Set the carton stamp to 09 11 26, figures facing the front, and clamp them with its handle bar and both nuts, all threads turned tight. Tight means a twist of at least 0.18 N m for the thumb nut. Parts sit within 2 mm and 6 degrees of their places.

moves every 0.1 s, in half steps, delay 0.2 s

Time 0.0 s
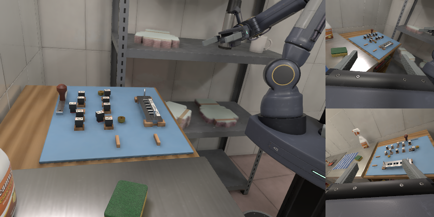C525 R554535479422526443451531582110e638471464 L581541344427518565564485576110e674477334

hold
B504497502
R501500502 B514490507
B526480513
L491502502 B536473517
B541469519
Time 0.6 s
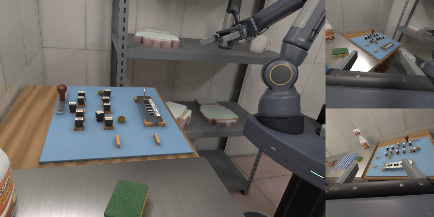C525 R547535477423526442450531581110e629471464 L576541343425518564562485577110e668477334

B541470520
B537473518
B526481513
B513490506
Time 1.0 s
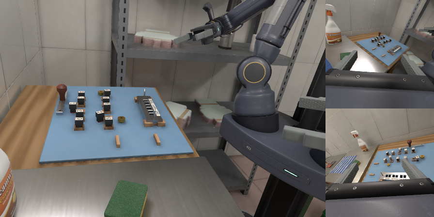C525 R523535472426526438446531578110e611471463 L560541339422518560558485580110e655477336

hold
hold
R502498499
hold
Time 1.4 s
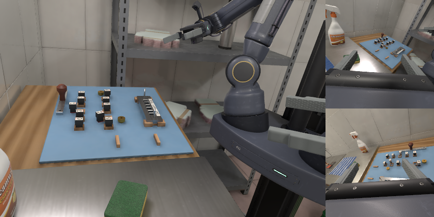C525 R517535470427526437444531577110e601471462 L556541338421518559557485581110e649477336

hold
hold
hold
R488498491510498500500
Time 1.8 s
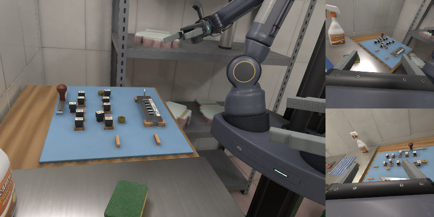C525 R516535470427526437444531577110e601471462 L555541338421518559557485581110e649477336

R473500478522496499500
R454508460536490498500
R437518447546486498500
R429524443553482497500
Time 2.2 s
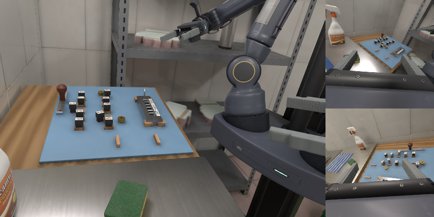C525 R512535466429534438442523579110e603472461 L555541338421518559557485581110e649477336

R429528443552480496500
R428530442552476496500
R428532442551474494460
R431534442548472491460
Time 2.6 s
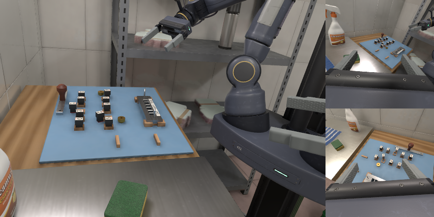C525 R497541453439558446431495573110e600471461 L555541338421518559557485581110e649477336

R432536444547470489460
R434538447544468489460
R433540445542464489460
R436542448539464488469
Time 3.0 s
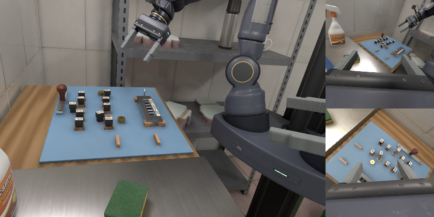C525 R482549441455580460416477550079e582469465 L555541338421518559557485581110e649477336

R436544448538464487500
R437546450535466486500
R438550452533466485500
R442556454529466483500
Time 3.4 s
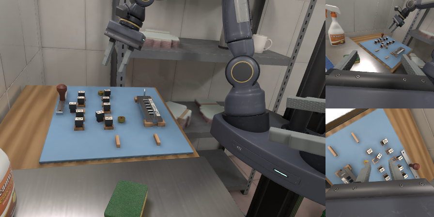C525 R467558429473593475404477518041e553475475 L555541338421518559557485581110e649477336

R447562457527466482500
R453570461522468483500
R458574464519472485500
R469576473514480489500e430572455
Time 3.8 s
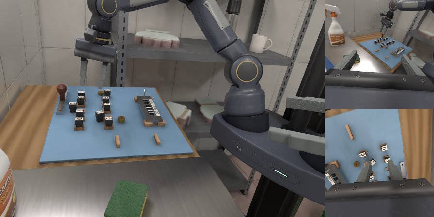C525 R453574417492599493401492486041e517495468 L555541338421518559557485581110e649477336

R480576480508486491500
R490554493504492495500
R499532498
R503514500
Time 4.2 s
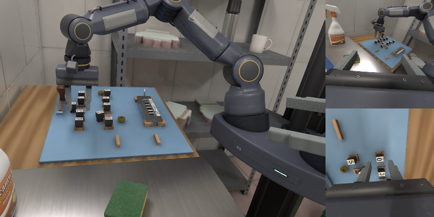C525 R448589413501600500403501474041e506508461 L555541338421518559557485581110e649477336

R503504500
hold
hold
hold
hold
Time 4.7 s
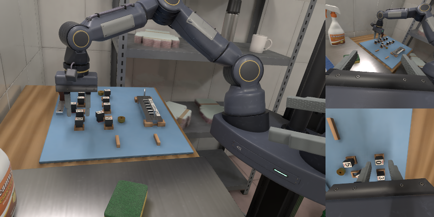C525 R448591413500600500403500474041e505509461 L555541338421518559557485581110e649477336

R503496500
R504496502
hold
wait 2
R502512499
